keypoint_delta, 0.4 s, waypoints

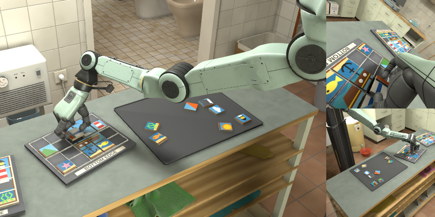R -277 857 1067, 3 100 0, -70 2 -71, 25, tips 21 26 129, 22 86 131, 8 54 76, -13 52 67. Base. Camera 891, 2 57 82, 100 -4 0

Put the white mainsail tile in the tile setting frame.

R501511499489501489510500512t500509498i501492498m500500500r500500500 B500500500
